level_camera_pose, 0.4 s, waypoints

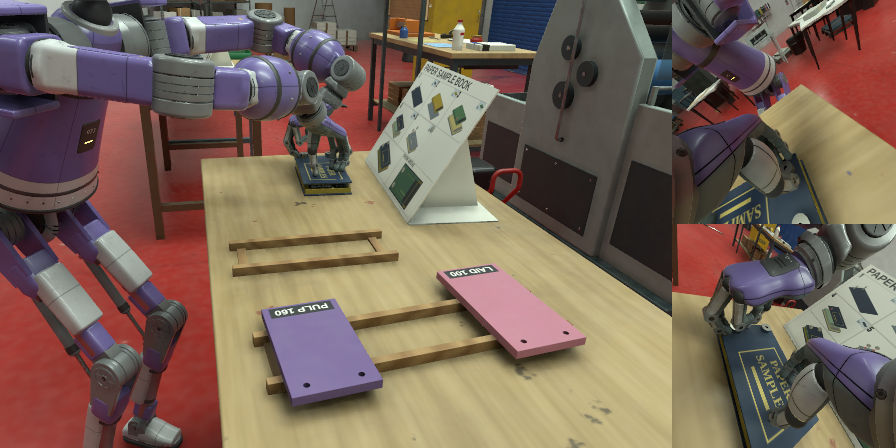R -16 373 1154, 0 100 0, 65 0 76, 46, tips 15 17 124, 21 78 125, 4 77 125, -12 78 122. L -71 372 1277, 0 100 1, 97 0 22, 22, tips 20 -28 124, 24 -65 125, 6 -65 124, -10 -43 56. Base. Camera 419, 1 41 91, 100 -3 0
R496593538500600500565500576046t500500500i500500500m500500500r500500500 L482593569500600501597500522022t500500500i500500500m500500500r500500500 B500500500

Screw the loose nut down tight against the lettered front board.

R496595538500600500565500576045i500498500m500501500 L482593569500600500562500578026t496501500i500498500m500498501r500502509
